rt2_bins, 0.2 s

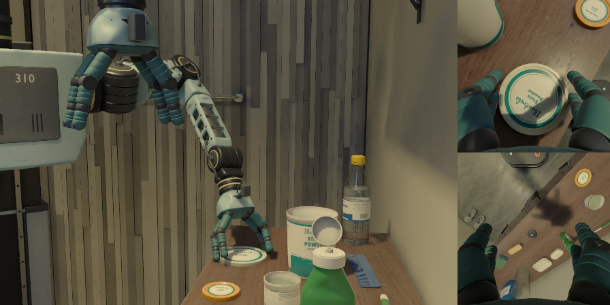R 497 86 340, 0 0 -100, 0 100 0, 112, tips 19 -66 131, 19 66 131, -19 66 131, -19 -66 131. L 274 443 23, 53 -12 -84, -23 -97 0, 90, tips 19 55 132, 19 -52 133, -19 -61 131, -19 61 131. Camera 1068 -141 372, -82 56 -13, 56 83 0

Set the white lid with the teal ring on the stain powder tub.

0 128 128 128 128 128 128 0 128 128 128 128 128 128 128 128 128 128 128 128 129 129 138 128 128 128 50 128 128 128 128 128 128 128 128 128 128 128 128
